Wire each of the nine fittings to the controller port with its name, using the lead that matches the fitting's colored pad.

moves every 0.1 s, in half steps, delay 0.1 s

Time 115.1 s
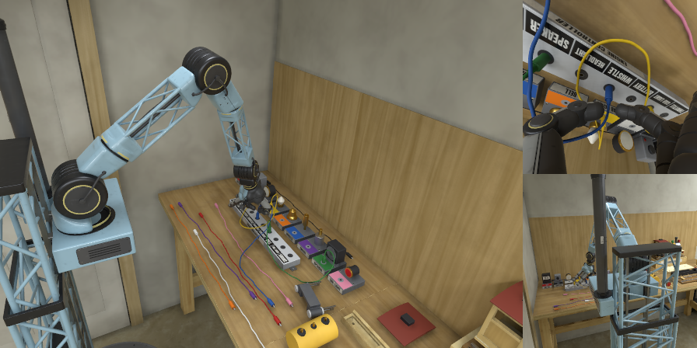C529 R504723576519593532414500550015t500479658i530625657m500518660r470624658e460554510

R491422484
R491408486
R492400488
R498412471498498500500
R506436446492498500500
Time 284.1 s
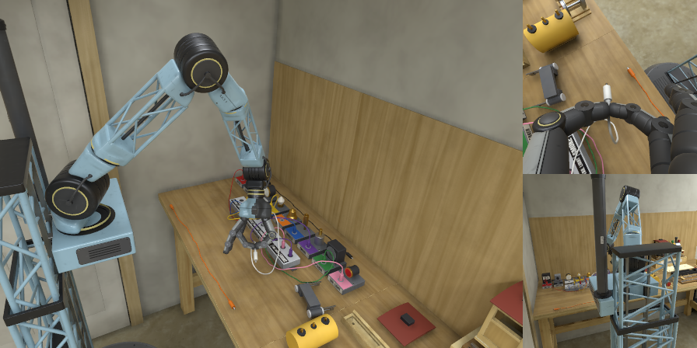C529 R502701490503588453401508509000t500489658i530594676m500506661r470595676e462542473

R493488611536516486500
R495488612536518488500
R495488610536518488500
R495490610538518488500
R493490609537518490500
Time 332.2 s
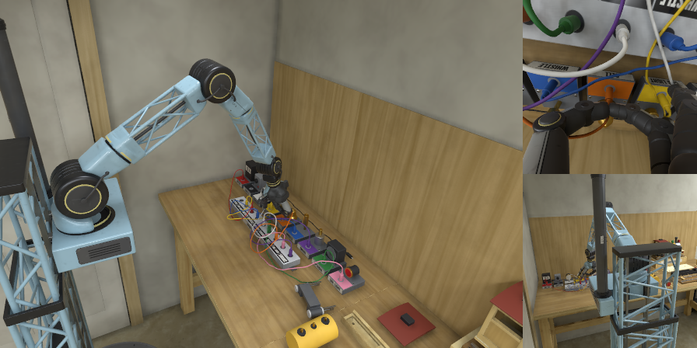C529 R533726577528594518443501582000t500487657i530606671m500507658r470607670e463566520

R496492501r500516487
R495478497t500489500m500511501r500507494
R492456492m500502501r500503498
R488430491
R486414491t500500501
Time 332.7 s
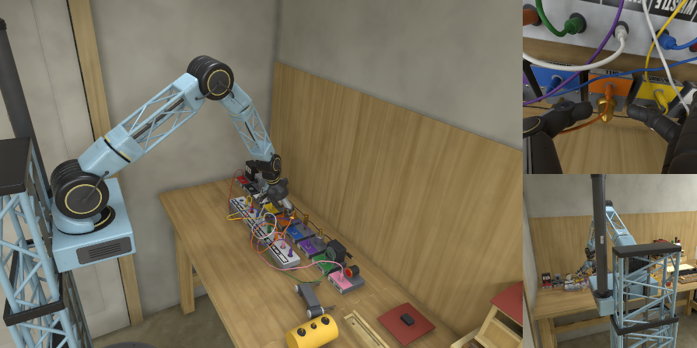C529 R531719576528594518443501582049t500462657i530625657m500535660r470626656e460559517

R490402491
R496400491t500501500
R521418480500502502500
R551444465499504504500
R581476451499506506500
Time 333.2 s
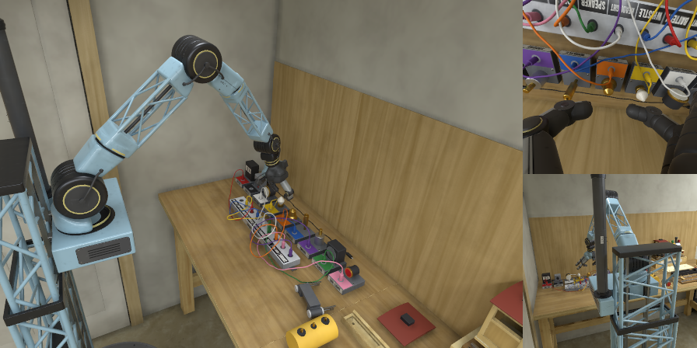C529 R532697573528594517444502583049t500463658i530625657m500534660r470624658e456547505

R593498443498508508500
R596512440498512510500
R595516442498514510500
R593516441497514512500
R593518441497514512500
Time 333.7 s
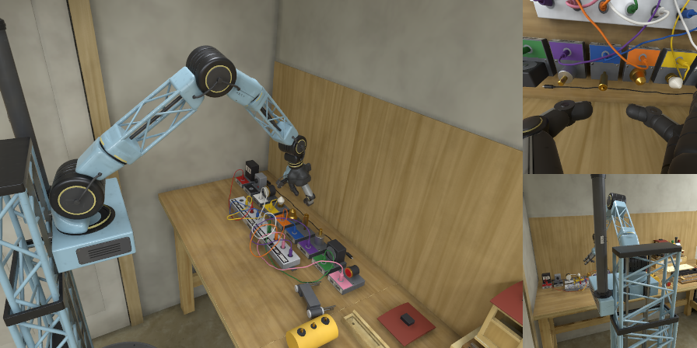C529 R555697558522597513451499587048t500463658i530625657m500534660r470623658e471558494

R595518442497514512500
R593518441495516511500
R593518441496516509500
R593520441496514509500
R591528441498514510500
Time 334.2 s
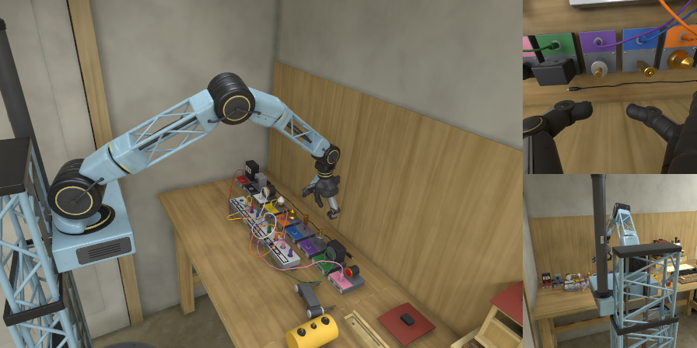C529 R579702543513599508463498593048t500463658i530625657m500534660r470623658e484577488

R589536444498512508500
R581550451497510505500
R569562458497508503500
R547574472500506502500
R528576484500502500500
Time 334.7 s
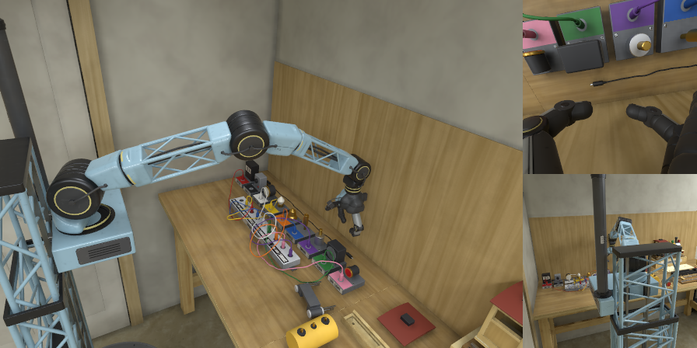C529 R599714530506600505472497596048t500463658i530625657m500534660r470623658e495605487

R512568494
R504556499
R500532500
R500512500
hold
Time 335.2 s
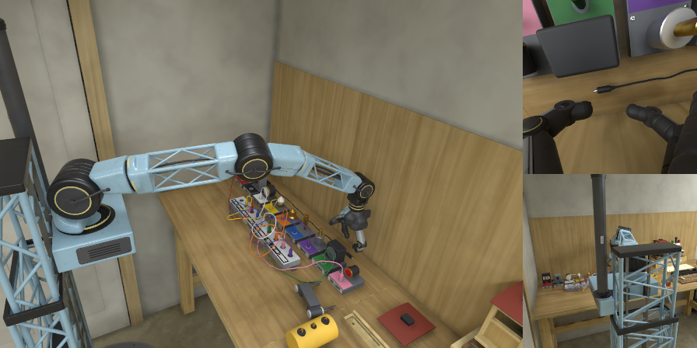C529 R601728529506600505473497596048t500463658i530625657m500534660r470623658e497615488

hold
hold
R501524494
R505550489
R505566489
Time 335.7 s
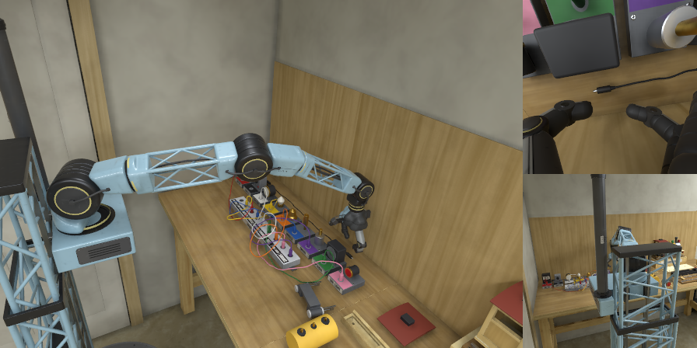C529 R601730528506600505472497596048t500463658i530625657m500534660r470623658e497619488

R504558493
R501544496
R500532498
R500518500
R500506500
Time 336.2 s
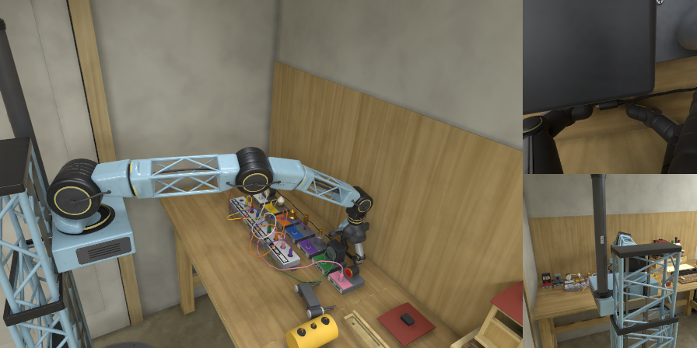C529 R602742527506600505472497596048t500463658i530625657m500534660r470623658e498628488

hold
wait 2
R498502500
R500504500
hold
hold
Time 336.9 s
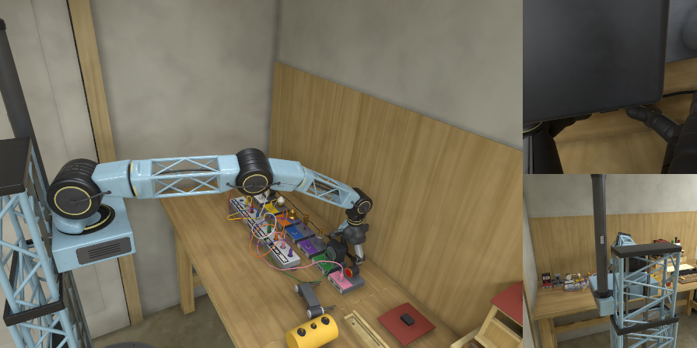C529 R602743527506600505472497596048t500463657i530625657m500534660r470623658e498628488

Rt500501501m500499500
Rt500504501m500495500
hold
Rm500495500
Rt500504500m500495500
Rt500506500m500495500
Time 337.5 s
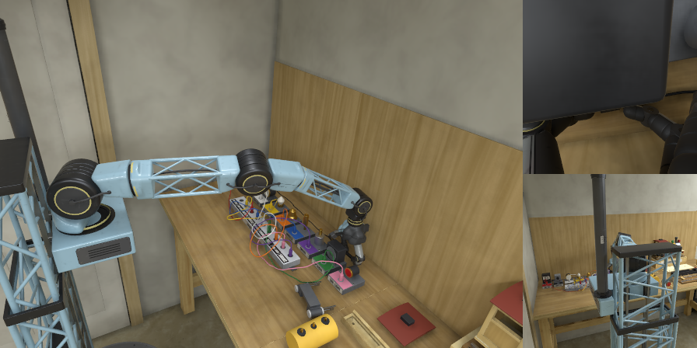C529 R602743527506600505472497596039t500467658i530625657m500529660r470623658e498628488

Rm500495500
Rm500495500
Rt500498500m500495500
Rm500495500
Rm500495500
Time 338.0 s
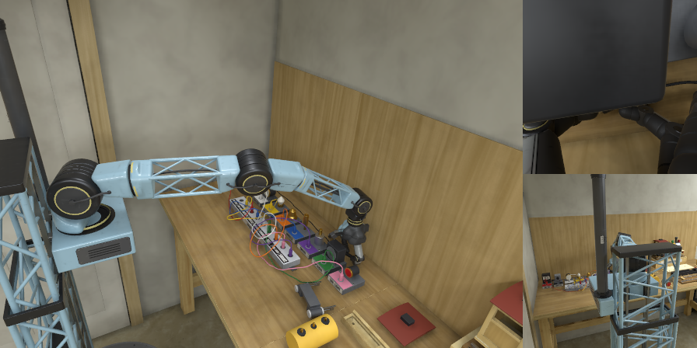C529 R602743527506600505472497596028t500471657i530625657m500522660r470623658e498628488

Rm500495500
Rm500495500
Rm500495500
Rm500495500
Rm500495500
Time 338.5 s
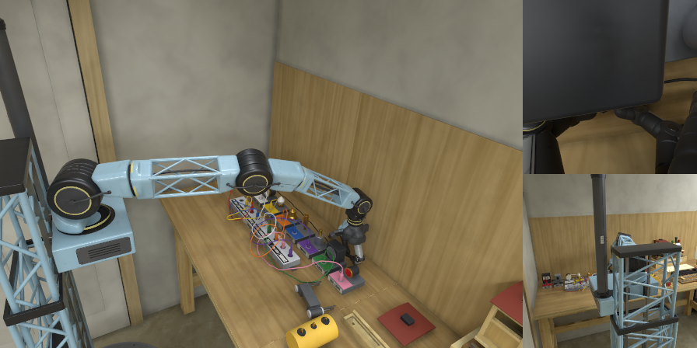C529 R602743527506600505472497596023t500469657i530625657m500515660r470623658e498628488

Rt500506499i500498502m500494497r500499500
Rt500511497i500494505m500489493r500496503
Rt500514495i500493506m500485489r500493506
Rt500510496i500493506m500488492r500493505
Rt500510498i500492506m500488495r500495504
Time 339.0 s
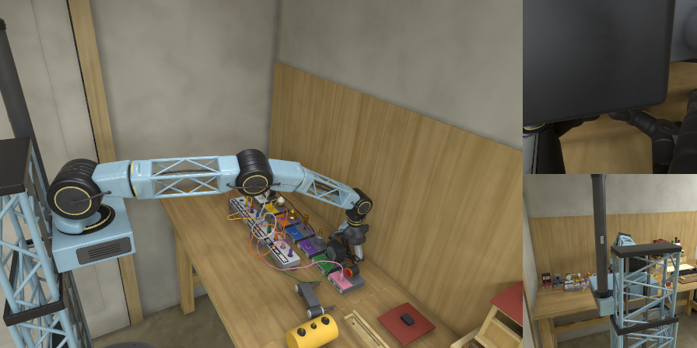C529 R602743527506600505472497596005t500478655i530620661m500506656r470615665e498628488

Rt500509498i500492506r500495504
Rt500510497i500492506m500486493r500493505
Rt500511497i500492506m500484491r500496503
Rm500483490
Rt500510497i500492506m500485492r500498501
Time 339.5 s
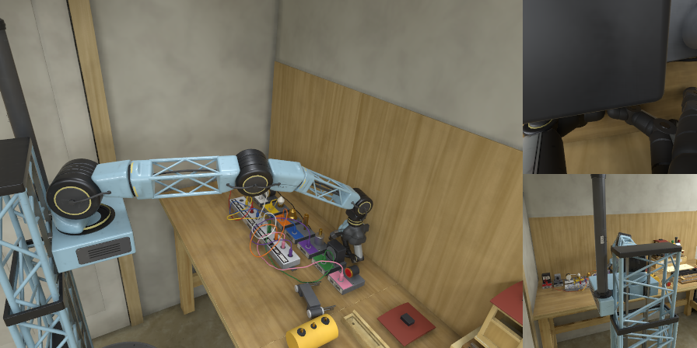C529 R602743527506600506473496596000t500483655i530615665m500504658r470609669e498628487

hold
hold
Rt500509495i500495504m500484489r500496502
Rr500495503
hold
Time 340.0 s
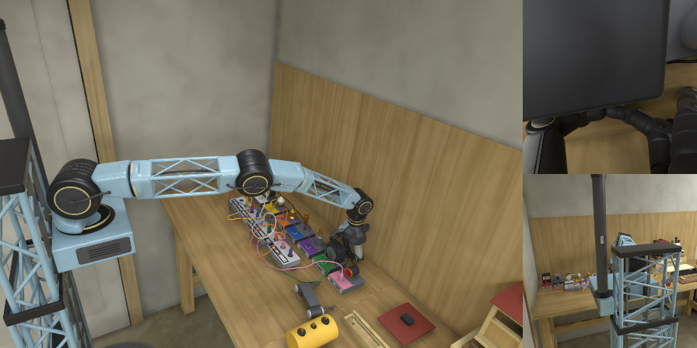C529 R602742527506600506473496596000t500483657i530613667m500503659r470607671e498628487

Rr500494503
hold
R498506500
Rr500493503
hold
Rr500492504
R498502500i500495503r500491504
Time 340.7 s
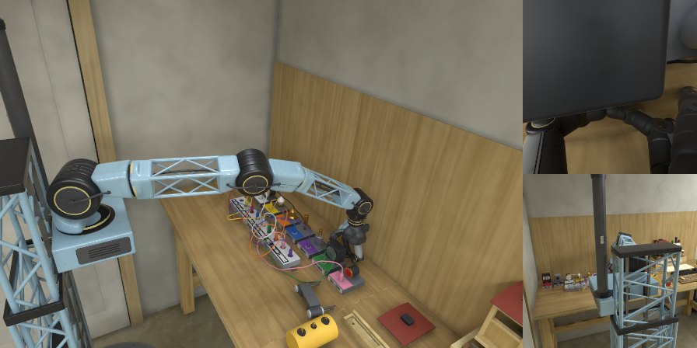C529 R602742527506600507473495596000t500483657i530612667m500503659r470603672e498628487

R498496500
R498490500i500494504
R500484500i500493504
R500474500
R500464502
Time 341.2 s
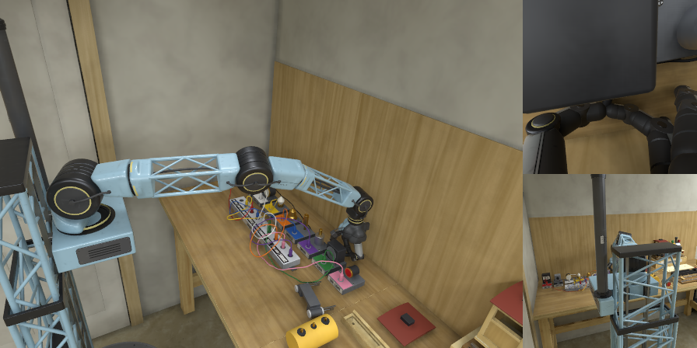C529 R602739527506600505472497596000t500483657i530604672m500503659r470595675e498624487

R498450500i500496502r500499501
R500442500i500495502
R500456500
Ri500496502
Ri500496502
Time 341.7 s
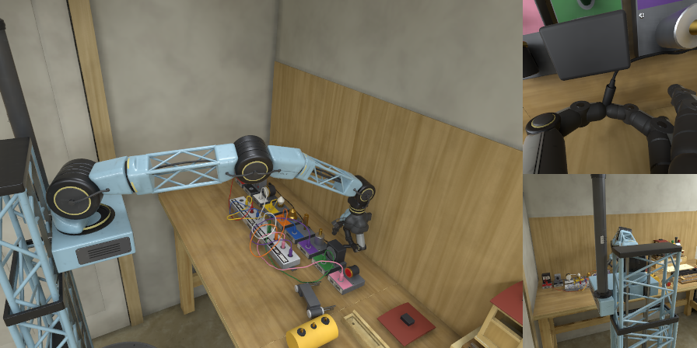C529 R602729527506600505473497596000t500483657i530598675m500503659r470595676e497616487

hold
hold
R500464498
R501428496
R502394490501500496500
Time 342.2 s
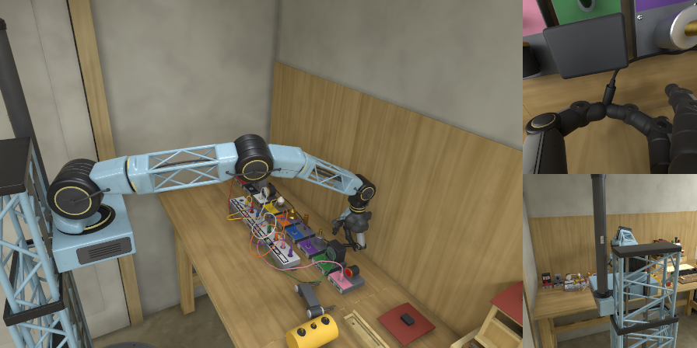C529 R602723527507600505472497596000t500483657i530595676m500503659r470594676e496611486

R502390484501500494500
R507388477502500492500
R509390471500502490500
R508392467501502488500
R508394465503502486500
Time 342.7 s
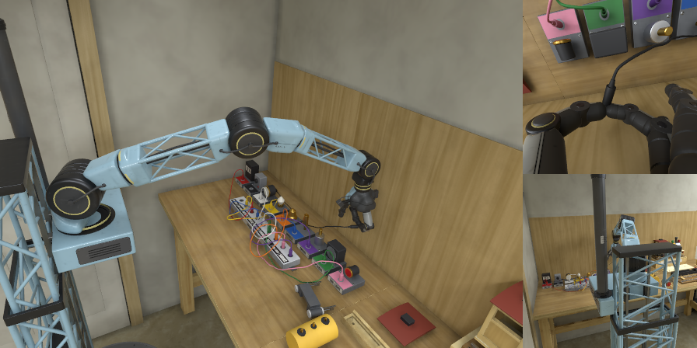C529 R604695521515599506473499596000t500483657i530595676m500503659r470594676e491588480

R511394459503502486500
R512394456503504486500
R512396458501504486500
R512396458501506486500
R511396460503506486500
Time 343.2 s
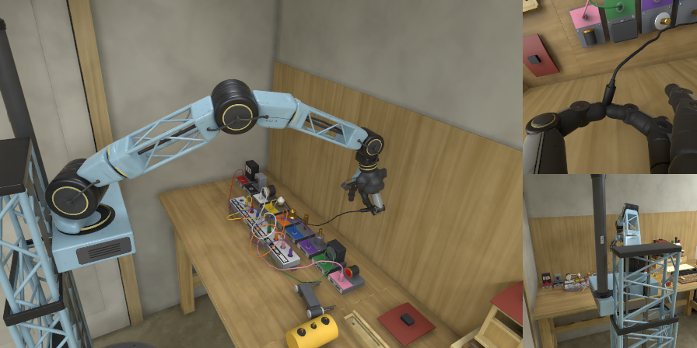C529 R607669511528596507476500597000t500483657i530595676m500503659r470594676e482568472

R514396458504506484500
R512396458502504484500
R512396458502504484500
R511396460501506486500
R512396458502506484500
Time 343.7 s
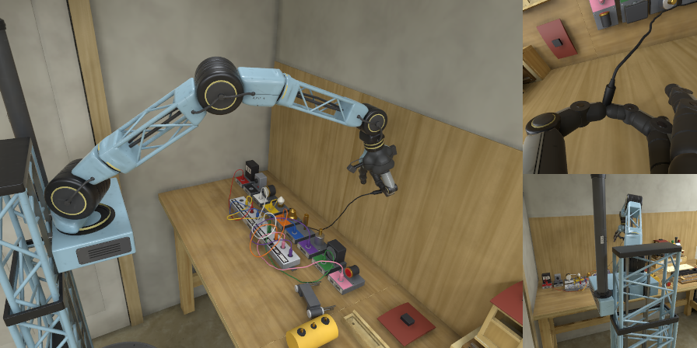C529 R611642500541591508481500598000t500483657i530595676m500503659r470594676e473554466

R511394461502506484500
R508394463504504484500
R510394465504504484500
R510394467502504484500
R507392471502504484500
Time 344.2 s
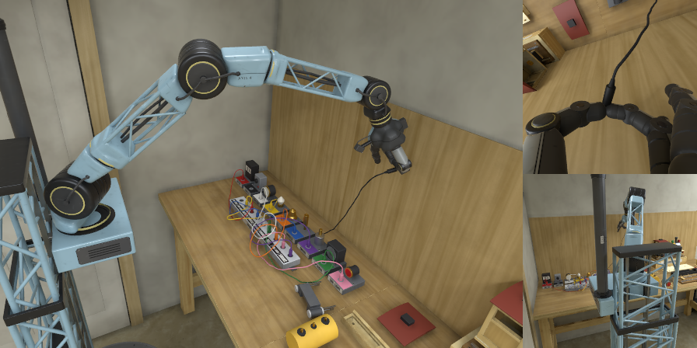C529 R614615491553584508485501599000t500483657i530595676m500503659r470594676e464543462

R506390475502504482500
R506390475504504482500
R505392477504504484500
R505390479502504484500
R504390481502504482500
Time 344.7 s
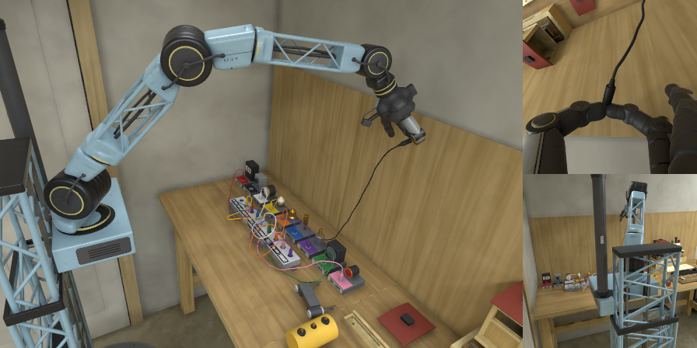C529 R615587484565576507488500599000t500483657i530595676m500503659r470594676e456536459

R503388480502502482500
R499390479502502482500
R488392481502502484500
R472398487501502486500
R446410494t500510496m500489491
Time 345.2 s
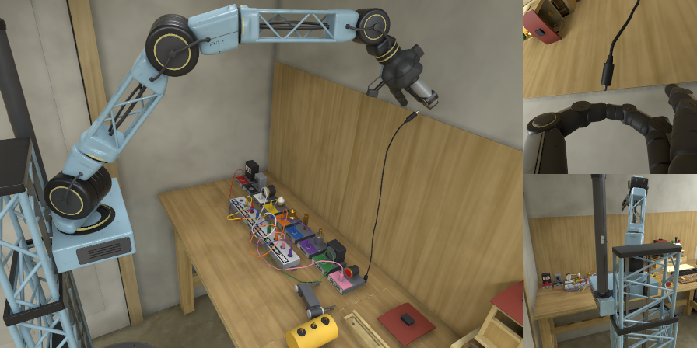C529 R614559480575565507490500600000t500485655i530595676m500500657r470594676e448530458

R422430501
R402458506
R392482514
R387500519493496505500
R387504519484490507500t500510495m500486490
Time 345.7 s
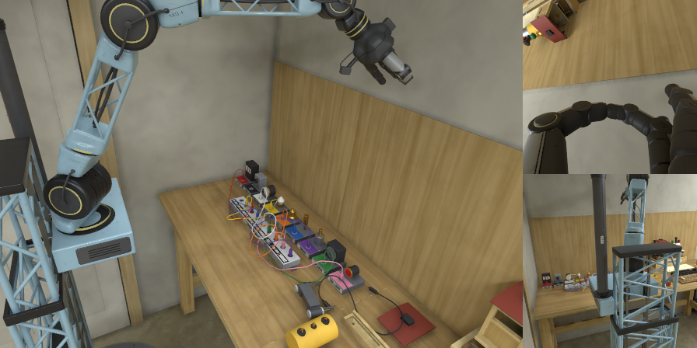C529 R590550482576564507490502599000t500486656i530595676m500503658r470594676e423516458

R387504519477486509500t500508496i500496501m500489492r500496502
R387504517477484511500t500504498i500492503m500494495r500491503
R387504519476480513500t500499500i500491503m500500499r500491503
R389504520476478513500t500497501i500499500m500503501r500501500
R389504518479476512500i500511496m500502500r500512495
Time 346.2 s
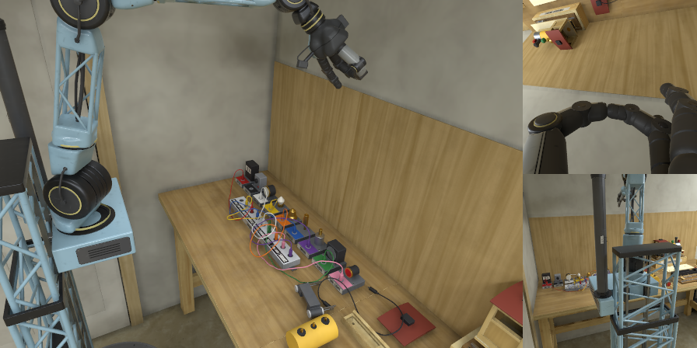C529 R561551487571571505474520595000t500484656i530587679m500505659r470587679e399509460

R387504517479474512500i500517493r500516493
R387504519480472514500t500504498i500516492m500494496r500515492
R387504519482470516500t500509496i500508496m500487492r500508496
R389504520484468517500t500510494i500499500m500485490r500500501
R391502518484466517500t500506497i500491504m500491495r500491504
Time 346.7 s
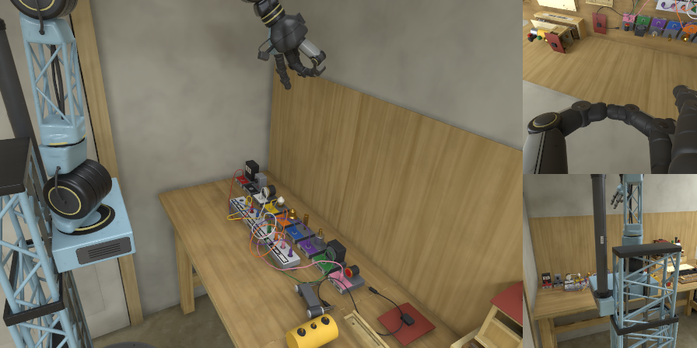C529 R532552491562578509450530581000t500486656i530605671m500503657r470605671e376507463

R393502519486466517500t500501499m500497499r500491504
R396502517490464518500t500497501i500491504m500503502r500491504
R400502516492464519500i500499501m500503501r500499500
R408502510491464521500i500506497r500506497
R432506484490472524500t500501499i500512494m500498498r500512494
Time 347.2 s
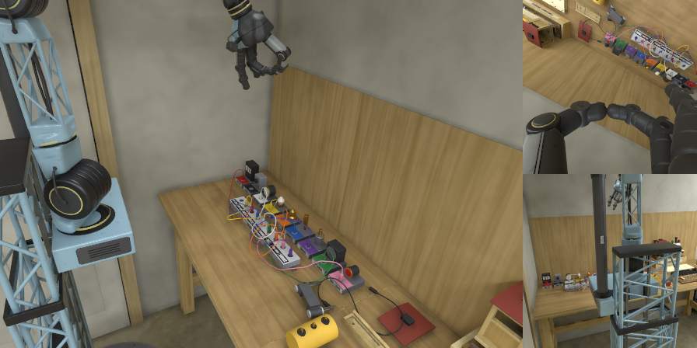C529 R505553495547587517424529559000t500483657i530597675m500506659r470596675e360508463

R464508459489480530500t500506497m500491494
R515508434486490534500t500510494i500502499m500485490r500503499
R554510424482498535500t500508496i500492504m500488493r500492504
R572520426481502537500t500503499m500495498
R566534435481504537500t500499501i500491504m500501501r500491504
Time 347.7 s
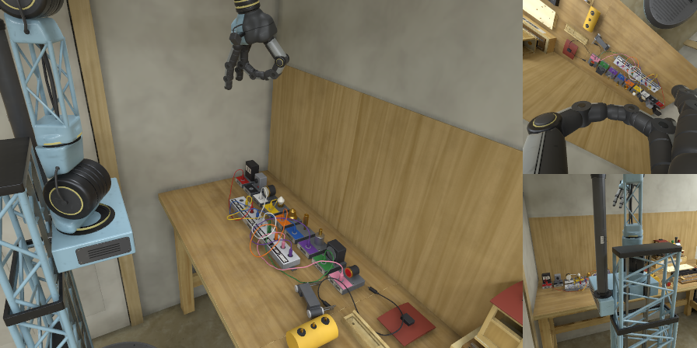C529 R508556481521597509414514549000t500485655i530599674m500503657r470599674e380507461

R548550451484504535500t500497501i500493503m500504502r500493503
R532564468487504530500i500503499r500503499
R518570486494502519500i500509496r500509496
R505570495t500503498i500513494m500495497r500513494
R492566508t500508496i500507496m500487493r500507496
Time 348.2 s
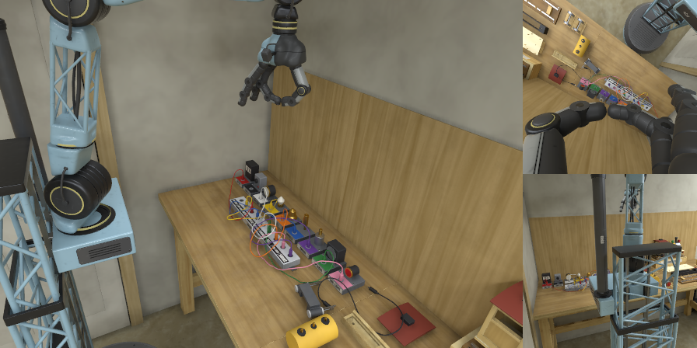C529 R515572473500600501414499551000t500483656i530603673m500506658r470603672e399509460

R485564521t500499501i500522484m500503502r500522484
R481572537498498500500t500501502
R475582546500496502500m500505503
R465588554500490502500t500503501
R460586559502484502500t500504501m500500501
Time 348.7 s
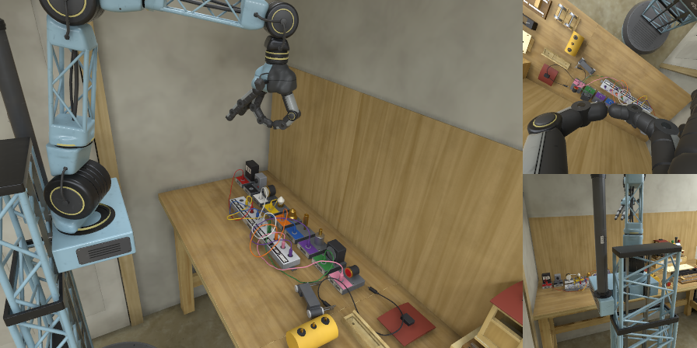C529 R509591482499600500412499548000t500485657i530624657m500508660r470624657e396509462

R455580562502480500500t500504500m500499500
R450576565502478498500t500504500
R448572568503476497500t500502498i500498502m500494497r500498502
R450568567502478498500t500504497i500493506m500491495r500493506
R467546544502486498500t500500499m500497498
